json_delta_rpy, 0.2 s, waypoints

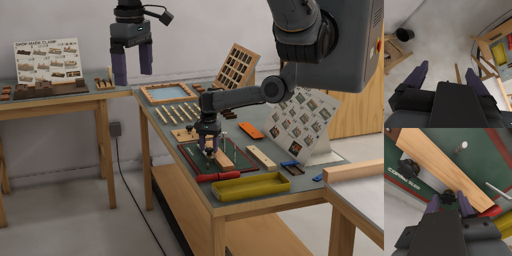R 556 -303 62, 0 -1 -100, -99 -10 0, 47. L 371 466 593, 0 0 -100, 0 -100 0, 94. Base. Camera -260 1364 883, 44 -82 -36, -89 -46 -2

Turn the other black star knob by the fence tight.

{"right": {"position": {"x": -0.5, "y": -0.5, "z": 0.3}, "rotation": {"roll": 0.4, "pitch": 0.1, "yaw": 50.8}}, "left": {"position": {"x": -0.1, "y": -0.1, "z": 0.2}}, "base": {"forward": 0.4, "left": -0.3, "turn_left": 0.0}}
